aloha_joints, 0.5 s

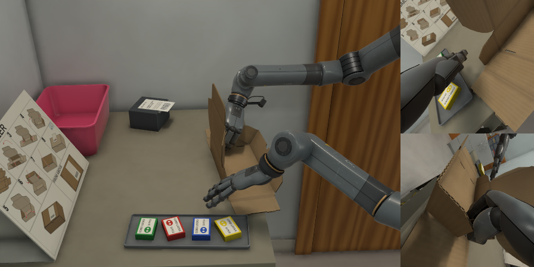R joints 35 25 -28 72 79 -67 -96, 636 -91 800, 39 19 -90, -28 96 8, 0, tips 16 37 122, 24 50 123, 6 51 122, -13 57 119. L joints -3 27 -25 118 1 -75 41, 497 213 822, -3 -1 -100, -99 -13 3, 28, tips 58 -103 74, 33 -143 96, 6 -152 102, -21 -141 101. Torso joints 672. Base. Camera 315 1142 1577, 27 -82 -50, -95 -30 -3
[-0.046, 0.478, -0.441, 2.054, 0.022, -1.305, 0.723, 0.29, 0.058, -0.103, 0.074, 0.033, -0.143, 0.096, 0.006, -0.152, 0.102, -0.021, -0.141, 0.101, 0.614, 0.440, -0.482, 1.250, 1.371, -1.161, -1.681, 0.00, 0.016, 0.037, 0.122, 0.024, 0.050, 0.123, 0.006, 0.051, 0.122, -0.013, 0.057, 0.119, 0.672, 0.000, 0.000, 0.000]

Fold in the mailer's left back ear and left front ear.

[-0.004, 0.430, -0.456, 1.995, -0.038, -1.334, 0.792, 0.29, 0.058, -0.103, 0.074, 0.033, -0.143, 0.096, 0.006, -0.152, 0.102, -0.022, -0.140, 0.101, 0.627, 0.421, -0.491, 1.190, 1.373, -1.151, -1.717, 0.00, 0.022, 0.073, 0.102, 0.023, 0.032, 0.113, 0.006, 0.044, 0.118, -0.014, 0.056, 0.119, 0.672, 0.000, 0.000, 0.000]
